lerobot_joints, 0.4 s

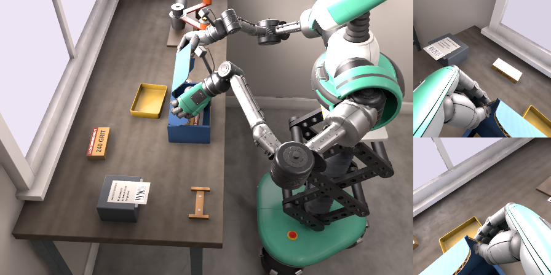R joints 54 31 -38 116 20 -97 115, 582 -112 1045, 51 52 -69, 59 -79 -16, 0, tips 15 40 125, 20 53 124, 4 54 125, -13 55 121, -28 53 109. L joints 89 49 -77 117 42 -84 140, 578 115 1045, 51 -50 -70, -58 -80 16, 0, tips 15 -39 124, 20 -52 125, 4 -54 125, -13 -54 121, -27 -52 110. Torso joints 245. Base. Camera 444 1022 1905, 3 -66 -75, -100 -5 1
{"right_j1.pos": 54.3, "right_j2.pos": 31.2, "right_j3.pos": -37.6, "right_j4.pos": 116.5, "right_j5.pos": 20.2, "right_j6.pos": -96.6, "right_j7.pos": 115.3, "right_grip.pos": 0, "right_thumb_x.pos": 14.9, "right_thumb_y.pos": 39.8, "right_thumb_z.pos": 124.6, "right_index_x.pos": 20.4, "right_index_y.pos": 52.7, "right_index_z.pos": 124.4, "right_middle_x.pos": 4.3, "right_middle_y.pos": 54.1, "right_middle_z.pos": 125.5, "right_ring_x.pos": -12.9, "right_ring_y.pos": 54.8, "right_ring_z.pos": 121.2, "right_little_x.pos": -28.0, "right_little_y.pos": 52.9, "right_little_z.pos": 108.8, "left_j1.pos": 89.0, "left_j2.pos": 48.8, "left_j3.pos": -76.8, "left_j4.pos": 117.0, "left_j5.pos": 41.5, "left_j6.pos": -83.6, "left_j7.pos": 139.6, "left_grip.pos": 0, "left_thumb_x.pos": 14.6, "left_thumb_y.pos": -38.8, "left_thumb_z.pos": 124.2, "left_index_x.pos": 20.2, "left_index_y.pos": -51.8, "left_index_z.pos": 125.5, "left_middle_x.pos": 4.1, "left_middle_y.pos": -53.7, "left_middle_z.pos": 124.6, "left_ring_x.pos": -12.6, "left_ring_y.pos": -54.2, "left_ring_z.pos": 121.3, "left_little_x.pos": -27.3, "left_little_y.pos": -52.4, "left_little_z.pos": 109.7, "t1.pos": 244.8, "forward.pos": 0.0, "left.pos": 0.0, "turn_left.pos": 0.0}

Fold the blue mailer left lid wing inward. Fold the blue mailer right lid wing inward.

{"right_j1.pos": 53.5, "right_j2.pos": 26.0, "right_j3.pos": -41.6, "right_j4.pos": 117.3, "right_j5.pos": 8.2, "right_j6.pos": -104.9, "right_j7.pos": 129.3, "right_grip.pos": 0, "right_thumb_x.pos": 16.6, "right_thumb_y.pos": 57.6, "right_thumb_z.pos": 117.8, "right_index_x.pos": 20.0, "right_index_y.pos": 45.3, "right_index_z.pos": 121.4, "right_middle_x.pos": 4.7, "right_middle_y.pos": 48.3, "right_middle_z.pos": 123.0, "right_ring_x.pos": -12.6, "right_ring_y.pos": 53.2, "right_ring_z.pos": 120.6, "right_little_x.pos": -28.3, "right_little_y.pos": 52.7, "right_little_z.pos": 108.8, "left_j1.pos": 88.7, "left_j2.pos": 42.6, "left_j3.pos": -78.9, "left_j4.pos": 117.7, "left_j5.pos": 35.5, "left_j6.pos": -95.6, "left_j7.pos": 157.5, "left_grip.pos": 0, "left_thumb_x.pos": 17.6, "left_thumb_y.pos": -56.4, "left_thumb_z.pos": 117.2, "left_index_x.pos": 19.7, "left_index_y.pos": -41.8, "left_index_z.pos": 121.5, "left_middle_x.pos": 4.5, "left_middle_y.pos": -51.0, "left_middle_z.pos": 123.0, "left_ring_x.pos": -12.1, "left_ring_y.pos": -52.5, "left_ring_z.pos": 121.0, "left_little_x.pos": -26.6, "left_little_y.pos": -50.9, "left_little_z.pos": 108.8, "t1.pos": 243.8, "forward.pos": 0.0, "left.pos": 0.0, "turn_left.pos": 0.0}
